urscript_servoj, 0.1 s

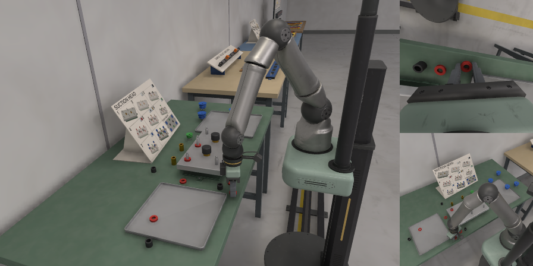R joints -44 30 10 123 -10 27 45, 296 331 15, 0 0 -100, -28 96 0, 27. Torso joints 522. Base. Camera 60 1218 700, 33 -84 -44, -94 -35 -5
servoj([-0.7666, 0.5280, 0.1679, 2.1527, -0.1784, 0.4741, 0.7911])
rq_move(193)
set_torso([0.522])
set_base([0.000, 0.000, 0.0000])

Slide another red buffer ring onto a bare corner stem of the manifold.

servoj([-0.7428, 0.4731, 0.1863, 2.1515, -0.1611, 0.5293, 0.7682])
rq_move(254)
set_base([0.000, 0.000, 0.0003])
